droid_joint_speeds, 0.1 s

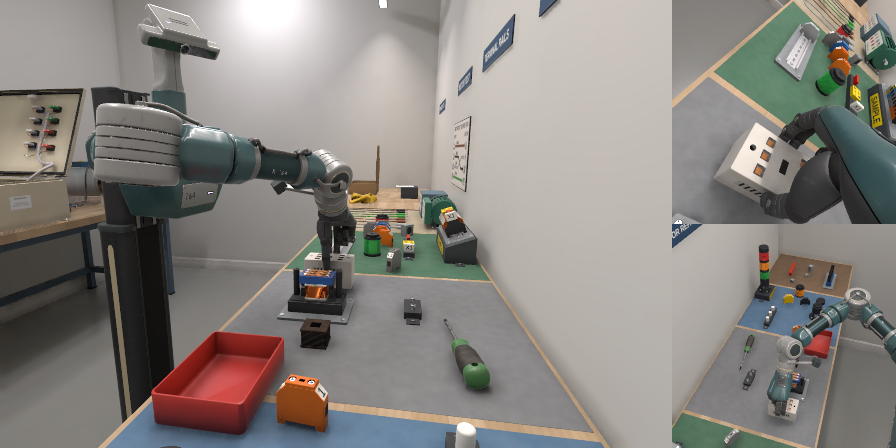R joints 94 42 -100 106 116 -53 -44, 455 -4 67, 0 0 -100, -14 99 0, 53, tips 15 12 124, 24 80 126, 7 80 125, -10 40 61, -21 40 56. Torso joints 593. Base. Camera 713 -770 302, -30 94 -19, 95 30 0

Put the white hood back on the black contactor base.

[0.28, 0.15, 0.33, -0.01, 0.29, -0.48, 0.05, 0.61, 0.000, 0.000, 0.000, 0.000, 0.000, 0.000, 0.000, 0.000, 0.000, 0.001, -0.001, -0.026, 0.008, 0.010, -0.015, -0.004, 0.000, 0.000, 0.00]
